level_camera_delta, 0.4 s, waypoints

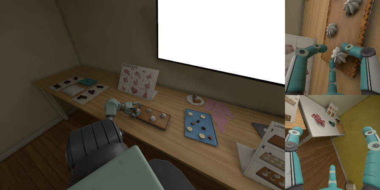R 457 40 -346, 95 29 9, 21 -40 -89, 142, tips 0 -82 147, 71 41 147, -71 41 147. L -34 556 536, 69 59 42, 20 40 -89, 42, tips 0 31 146, 20 -11 144, -28 -17 146. Base. Head 56 37. Camera 620, 0 61 79, 100 0 0

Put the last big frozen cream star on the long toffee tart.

R499500500500500500500 L500513500500500500485t500493498i500500500m507510496 B500500500
